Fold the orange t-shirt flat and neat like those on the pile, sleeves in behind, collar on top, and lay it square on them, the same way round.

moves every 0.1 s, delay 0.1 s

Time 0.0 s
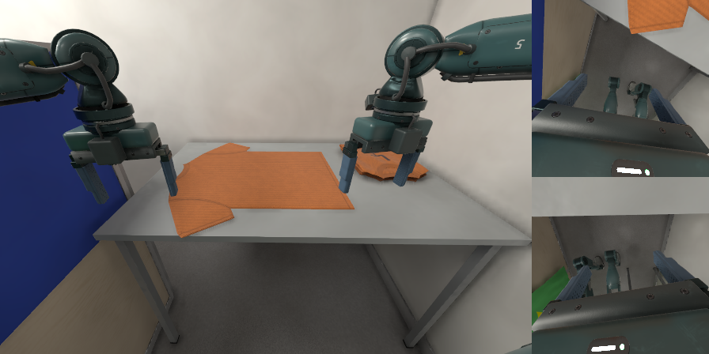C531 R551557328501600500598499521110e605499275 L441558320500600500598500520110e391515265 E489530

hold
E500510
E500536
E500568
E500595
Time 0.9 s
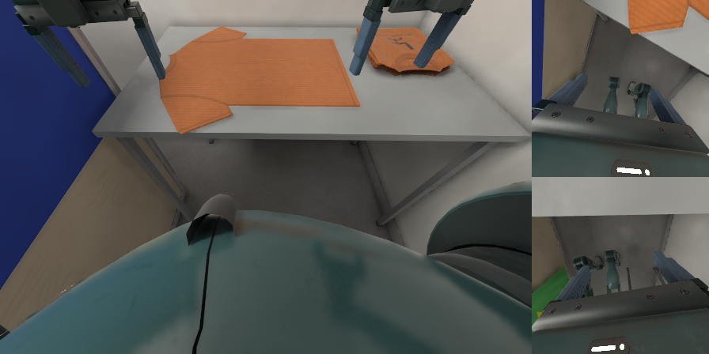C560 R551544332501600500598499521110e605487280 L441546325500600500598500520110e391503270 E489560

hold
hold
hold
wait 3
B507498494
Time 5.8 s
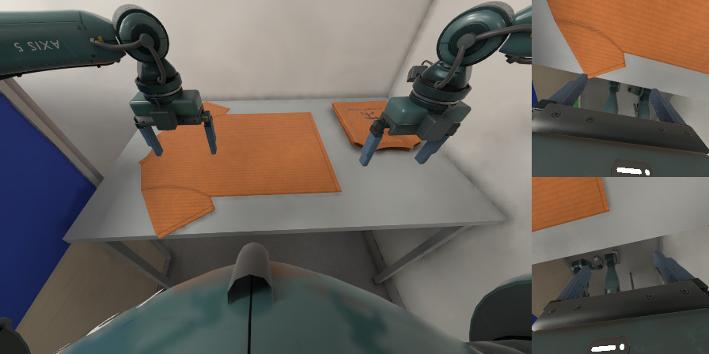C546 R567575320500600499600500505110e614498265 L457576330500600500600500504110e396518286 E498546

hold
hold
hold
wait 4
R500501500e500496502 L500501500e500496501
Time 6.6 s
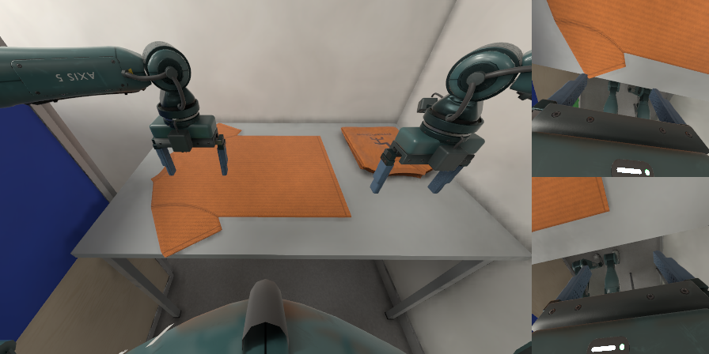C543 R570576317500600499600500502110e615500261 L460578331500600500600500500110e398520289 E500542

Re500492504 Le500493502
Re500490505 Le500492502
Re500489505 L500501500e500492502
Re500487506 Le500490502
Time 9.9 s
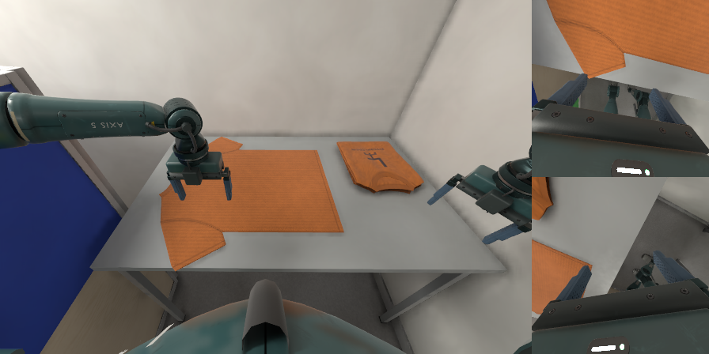C543 R613601315494599512555513418110e632524240 L460599331500600500600500500110e398529292 E500542

R502533497497522510500e506541494
R493535500496520511500e504543500
R484536504495517510500e501545506
R476535508494515509500e497542514
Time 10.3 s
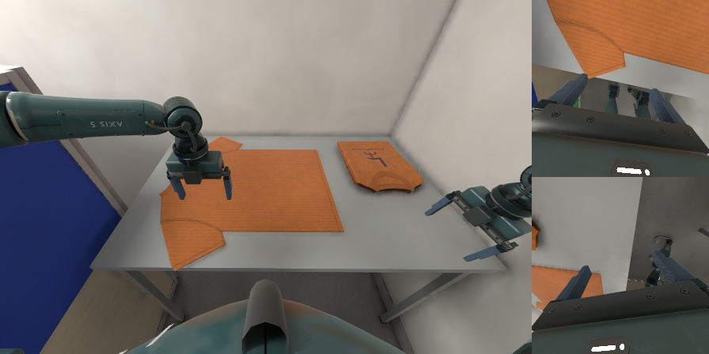C543 R613616314482598510524514404110e635541237 L460599331500600500600500500110e398528292 E500542

R467532513494512508500e494537521
R462529515493509507500e491534526
R459525518493507505500e488531531
R458520519494505503500e486524534
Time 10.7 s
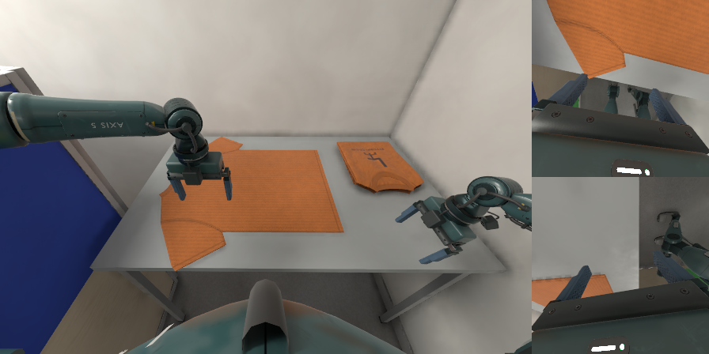C543 R596631321471596503505505400110e631562249 L460599331500600500600500500110e398528292 E500542

R456515520494503501500e484518536
R458510521495502498500e482512539
R461506521496501496500e481507538
R465502520497500495500e481502536
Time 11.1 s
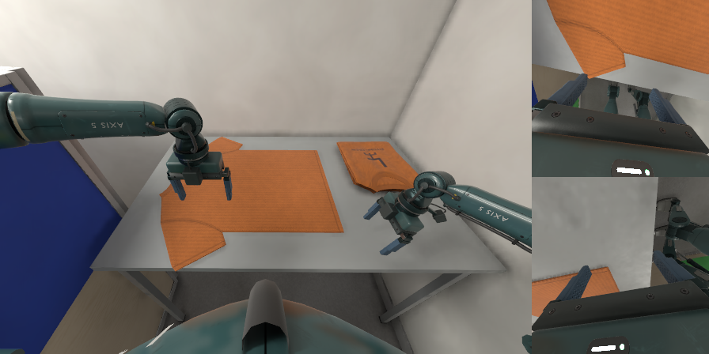C543 R578636330473596496501497400110e623568265 L460599331500600500600500500110e398528292 E500542

R468499520499500494500e481498534
R472497520500500493500e480494534
R477495518500500492500e481491530
R481493517501500491500e482490526
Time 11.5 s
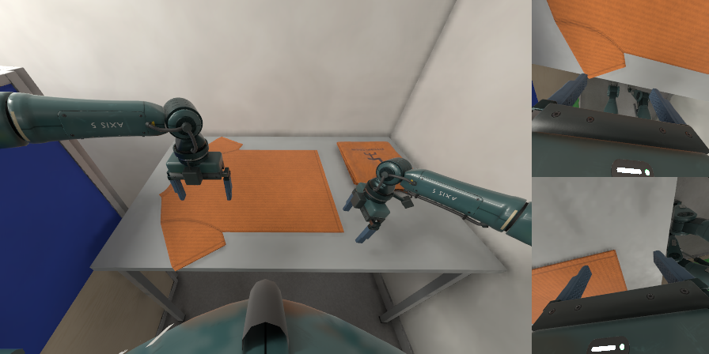C543 R565635338483598495501495400110e614565279 L460599331500600500600500500110e398528292 E500542

R485492516502500492500e484490522
R488492514502500493500e486488519
R491493512502500493500e487489516
R493494510502500494500e489491513
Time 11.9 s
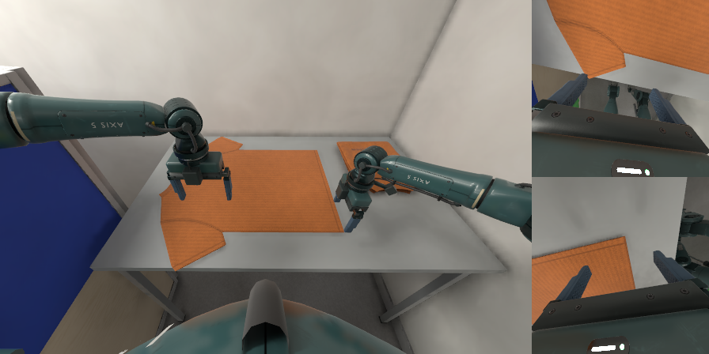C543 R560632344495600498501498400110e608561288 L460599331500600500600500500110e398528292 E500542

R495495507502500496500e492494509
R497496505501500497500e495496505
Re497497503
R500499501
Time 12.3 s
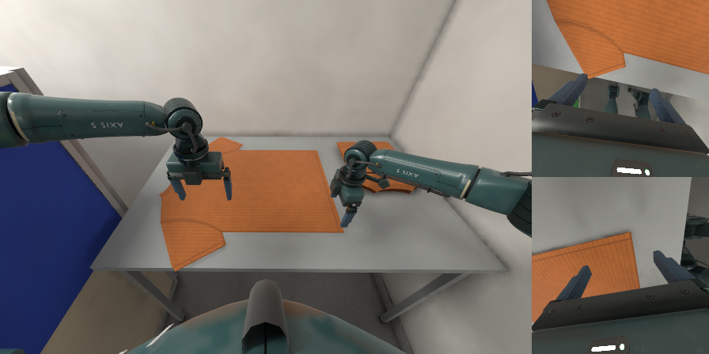C543 R558631346500600499501499400110e605559291 L460599331500600500600500500110e398528292 E500542

R500499501501500500500
hold
hold
R500502500500500500497 L498504499500496500497
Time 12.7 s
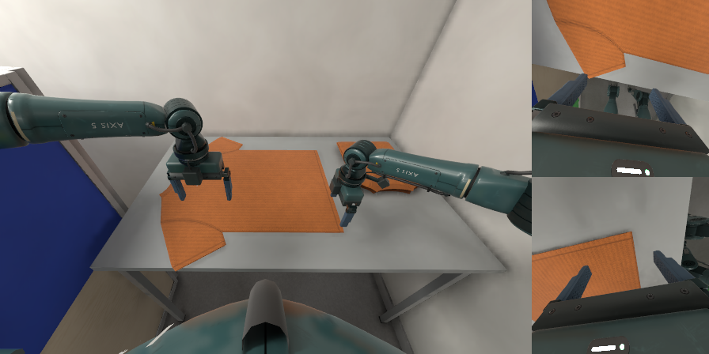C543 R558630347500600500500500400110e605558291 L460599331500600500600500500110e398529292 E500542

R500503500500500500492 L496508498500491500493
R500503500 L494511497500489500500
R500503500500500500496 L493512497500488500496
R500504500 L493513497500487500500
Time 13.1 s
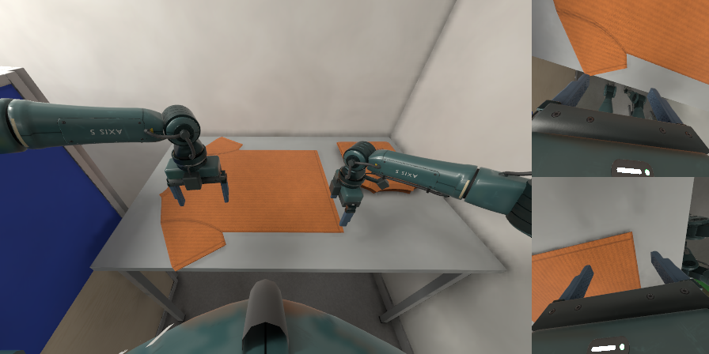C543 R558632347500600500500500400098e605559291 L458604330500600499599500516099e397530291 E500542

R500504500500500500494 L493513497500486500495
R500504500 L492514497500486500500
R500504500500500500495 L492514497500485500495
R500504499 L491515496500484500500
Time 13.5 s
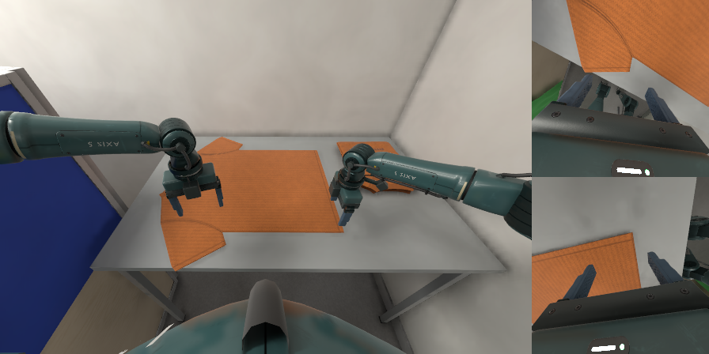C543 R558633347500600500500500400087e604560291 L455610328500600499593500537089e394533290 E500542

R500505499500500500494 L491516496501484500494
R500505500 L491516496501483500500
R500505500500500500494 L491516496500483500495
R500505500 L491517496500483500500
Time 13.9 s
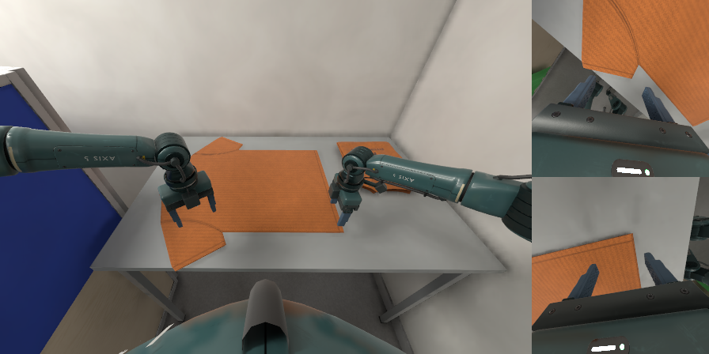C543 R558635347500600500500500400077e604560291 L451616327500600500583500556079e392535288 E500542

R500505500500500500494 L491517496500482500494e496504497
R500505500 L491517496500482500500
R500505500500500500494 L491516496500483500495
R500505500 L490517495500483500500
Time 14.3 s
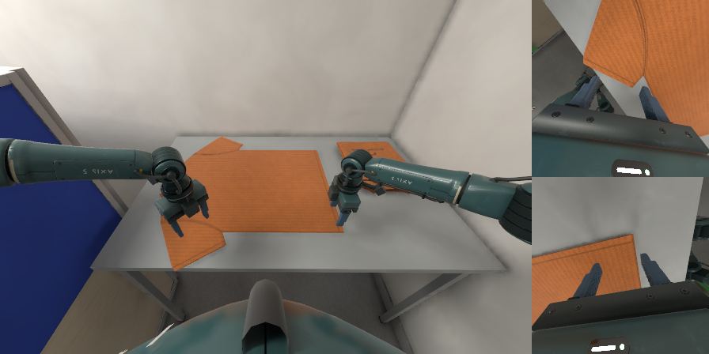C543 R558637347500600500500500400065e604561291 L448623325500600500565500576068e390538287 E500542

R500504500500500500495 L490517496500483500494
R500504500 L491516496500483500500
R500505500500500500495 L492515496501483500496
R500505500 L492516496500484500500
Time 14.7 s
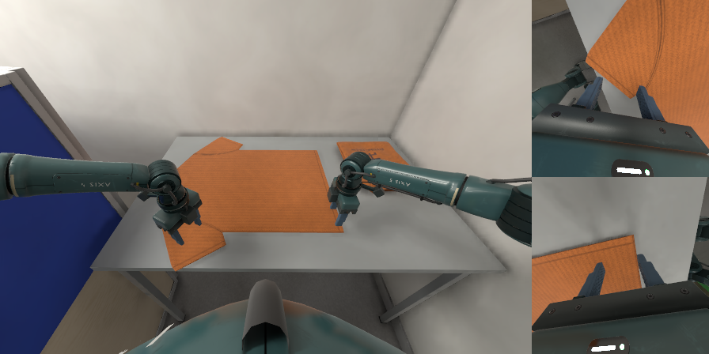C543 R558640347500600500500500400053e603563291 L443631323500600500540500592057e388542285 E500542

R500504500500500500495 L491515496500485500495
R500504500 L491514497500485500500
R500504500500500500496 L492513497500486500496
R500504500 L494513497500487500500
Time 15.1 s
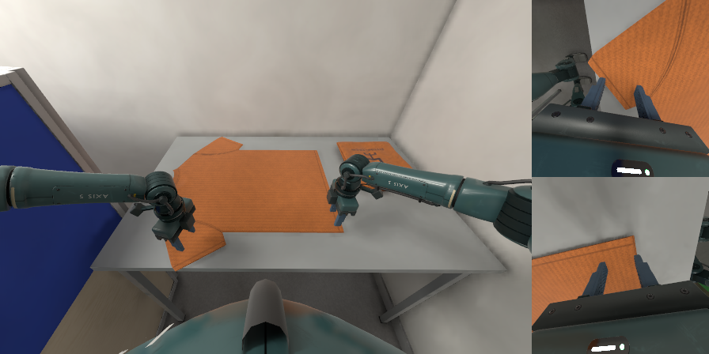C543 R558641347500600500500500400044e603563291 L440637321500600500518500598048e386546283 E500542

R500503500500500500496 L494512497501488500497
R500503500 L494510497501489500500
R500503500 L495509497500490500500e499501499
L497506499500494500500
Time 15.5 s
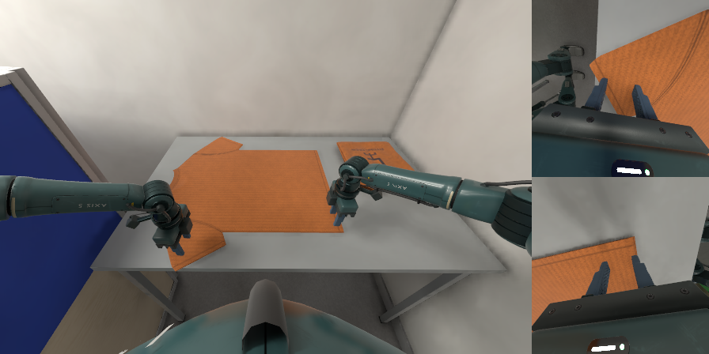C543 R558643347500600500500500400040e603564291 L437642320500600500503500600045e386548282 E500542

hold
hold
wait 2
R500502501 L500502500
R500504501 L500504500
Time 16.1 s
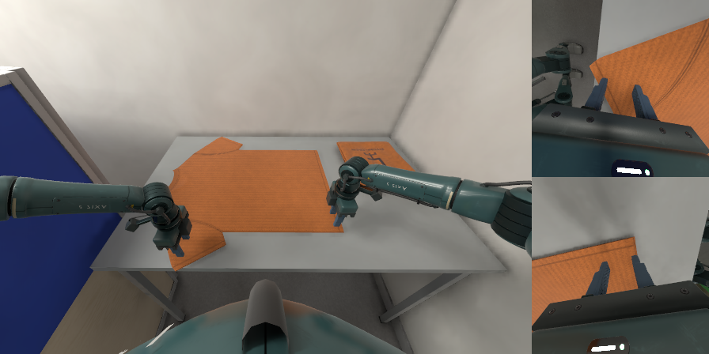C543 R558643347500600500500500400040e602564291 L437643320500600500500500600045e386547282 E500542

R500507500 L500507500
R501509500 L500509499
R501510500 L500510498
R500511500 L500511499
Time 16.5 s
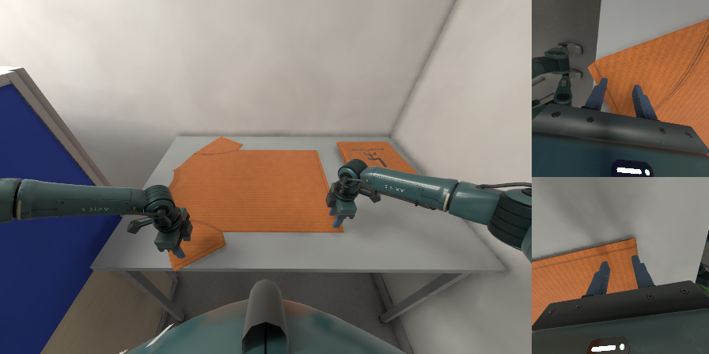C543 R558646347500600500500500400040e602565291 L437645320500600500500500600045e386549283 E500542

R500511500 L500511499
R501510501 L500510499
R501507501 L500507499
R500505500 L499505500
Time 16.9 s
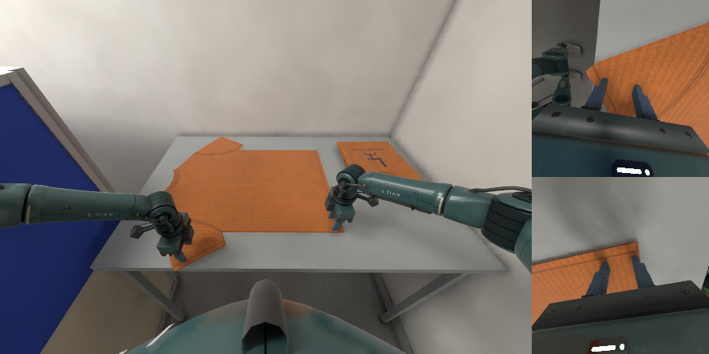C543 R559651347500600500501500400040e600568291 L437650319500600500500500600045e387551284 E500542

hold
hold
R500503500499500500494 L499503500500500500493
R500503500499500500490 L499502500500500500490
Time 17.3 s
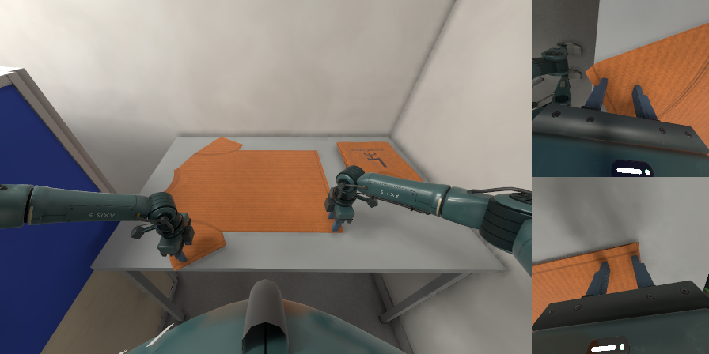C543 R558651347500600500501500400039e600568292 L437650320500600500500500600045e387552284 E500542

hold
R501503499500500500500 L500502499500500500497
hold
hold
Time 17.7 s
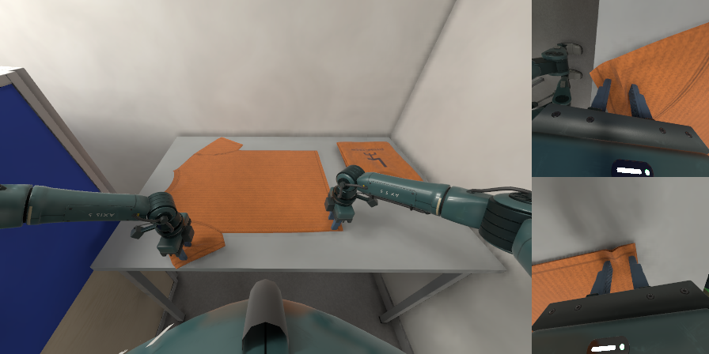C543 R558651347500600500501500400030e600568292 L437650319500600500500500600033e387552284 E500542

R500503499499500500494 L500502500500500500494
hold
hold
hold
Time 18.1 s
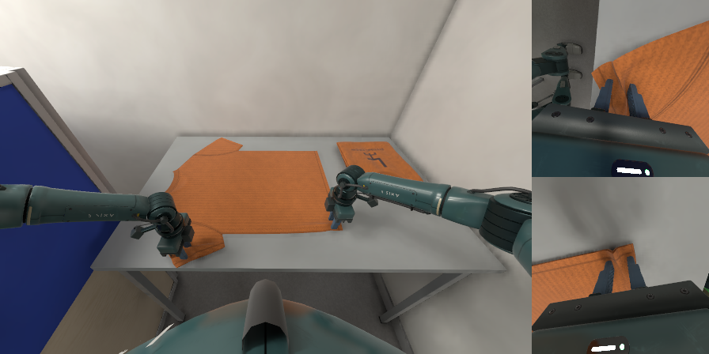C543 R558651347500600500501500400025e600568292 L437650319500600500500500600027e387552284 E500542

R500503500500500500494 L499502500500500500494
hold
R501503499
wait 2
R501503499499500499495 L500502499500500501494
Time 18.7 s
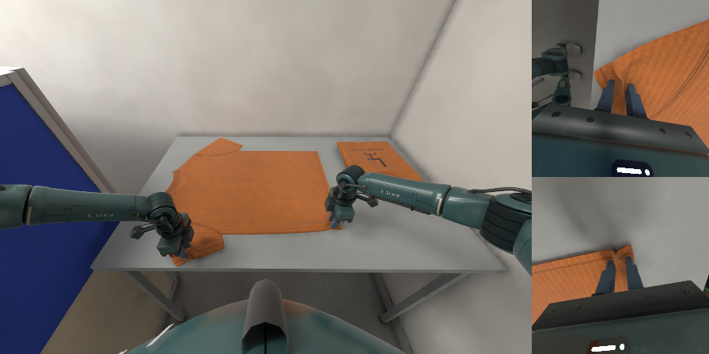C543 R558651347499600501501501400019e600568291 L437650320500600501500499600022e387552284 E500542

hold
hold
L499502500
R500503499500500500495 L499502500499500500494
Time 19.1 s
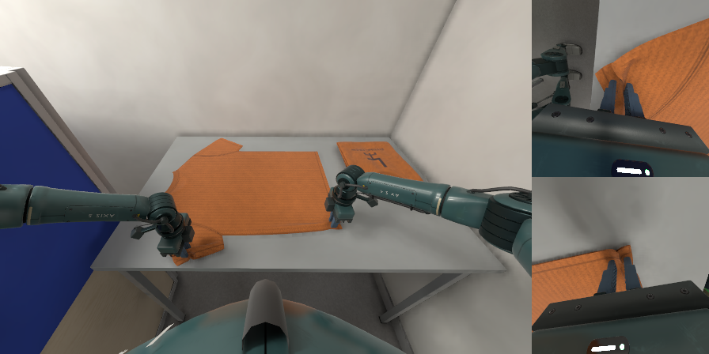C543 R559651347500600500501500400015e600568292 L437650319499600501500499600016e387552284 E500542

hold
hold
hold
R501503499499500500497 L500502500500499500497
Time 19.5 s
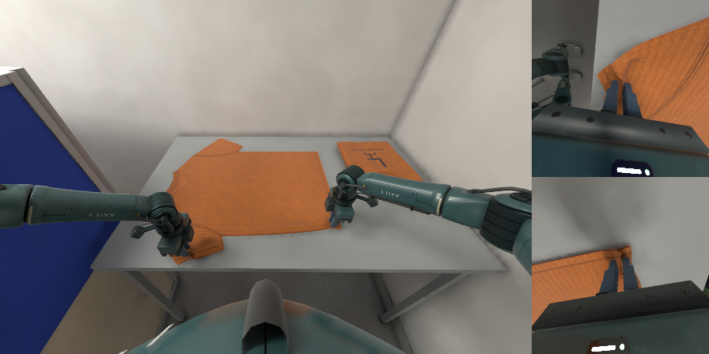C543 R558651347500600501501501400010e600568292 L437650319500600500500500600010e387552284 E500542

hold
hold
hold
L499502499500500500495
hold
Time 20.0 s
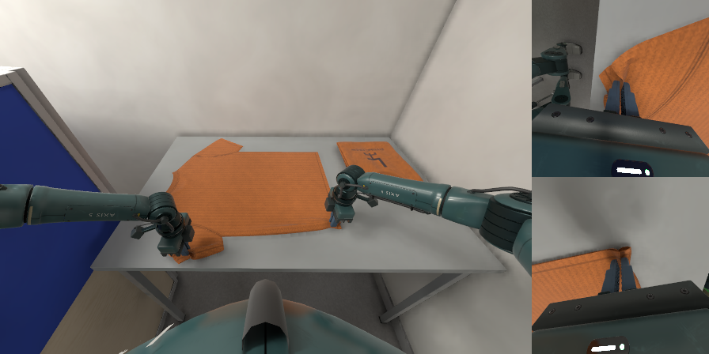C543 R559651347500600500501500400006e600568292 L437650320500600501499499600004e387552284 E500542

hold
hold
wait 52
R500501498 L500499498
R500497496 L500496496
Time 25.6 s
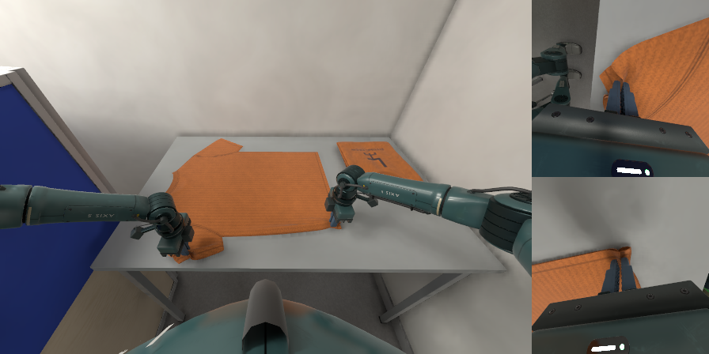C543 R558650347500600500501500400006e600568291 L437650319500600501499499600004e387551283 E500542

R501494494 L499493495
R501492493 L500491494
R501494492 L500493492
R500497491500500500495 L500496491
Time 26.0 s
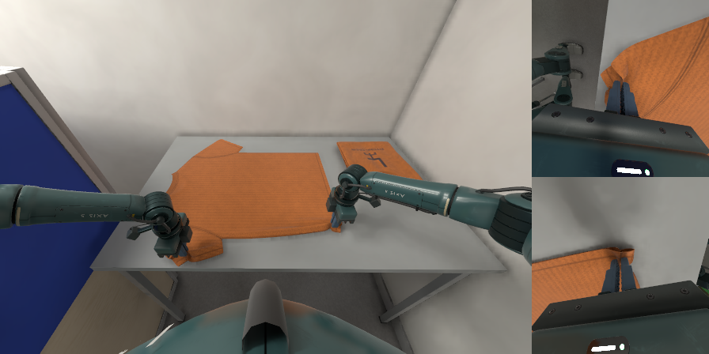C543 R559648344500600500501500400006e603566290 L437647316500600501499499600004e385550281 E500542

R500498490 L500498490
R500499488 L500498488
R500500487 L499499487
R500500486 L499499486
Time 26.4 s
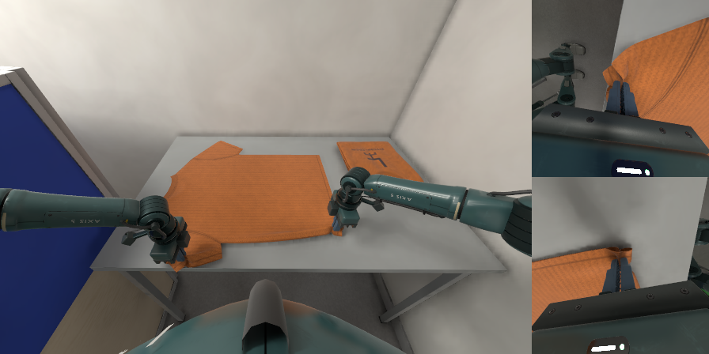C543 R559647339500600500501500400004e606566287 L437646312500600501499499600004e383550279 E500542

R500499485 L500499485
R500500485 L500499484499501500500e497498496
R500500484 L500500484e496496496
R500500484 L500500485500500500500e495499494
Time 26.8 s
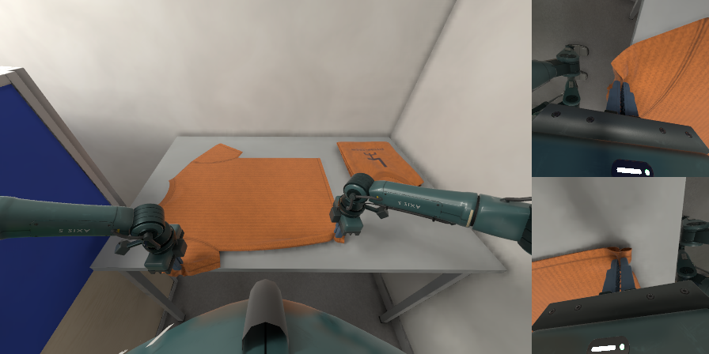C543 R559647333500600500501500400004e609565285 L437645306500600500500500600004e381549277 E500542

R500500485 L500500484e494505491
R500500485 L500500484e492508488
R500500485 L500500485e493507489
R500500487 L500500487e495504492
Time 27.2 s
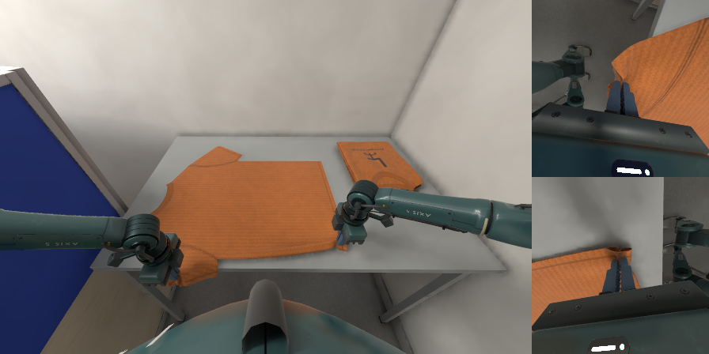C543 R559647326500600500501500400004e613565281 L437645298500600500500500600004e378551272 E500542

R500500489 L500500488e497501495
R500500491 L500500491
R500500494 L500500495
hold
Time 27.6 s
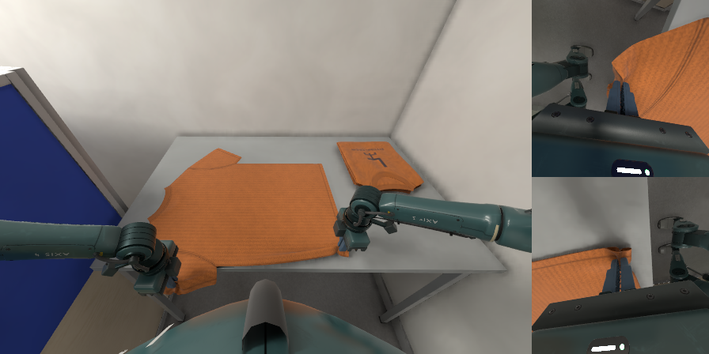C543 R559647322500600500501500400004e614564280 L437645294500600500500500600004e377552271 E500542

hold
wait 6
R500500497 L500500496498500500500
R500500493 L500500492496500500500
R500501489499501500500 L500500489494500500500
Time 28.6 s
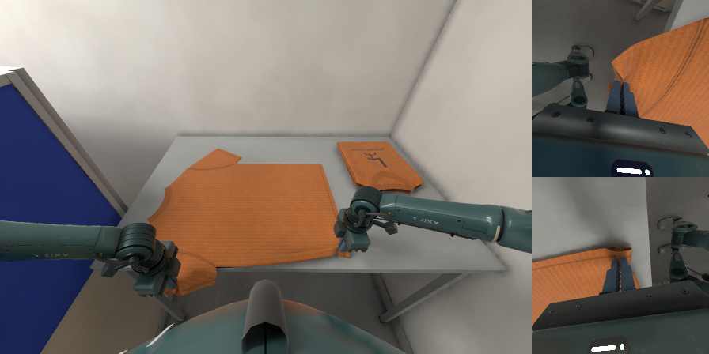C543 R559647321500600500501500400004e615564279 L437645293500600498500502600004e377552270 E500542

R500501486498501500500 L500500487492500500500
R500500483497500500500 L500500485490500500500
R500500482 L500500483490500500500
R500500481498500500500 L500500481489500500500
